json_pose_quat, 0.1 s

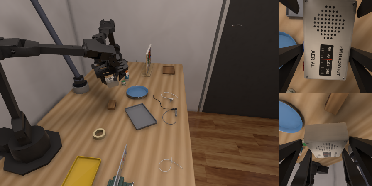R 291 -125 173, -24 43 -87, -79 -61 -8, 66. L 261 -84 153, 29 -24 -93, -79 -61 -8, 59. Camera 598 -774 558, -21 81 -55, 97 24 -2
{"right": {"position": [0.291, -0.125, 0.173], "rotation": [0.146, -0.874, 0.415, 0.206], "gripper": 0.066}, "left": {"position": [0.261, -0.084, 0.153], "rotation": [0.045, 0.878, -0.438, 0.186], "gripper": 0.059}}

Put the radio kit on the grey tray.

{"right": {"position": [0.290, -0.122, 0.164]}, "left": {"gripper": 0.049}}
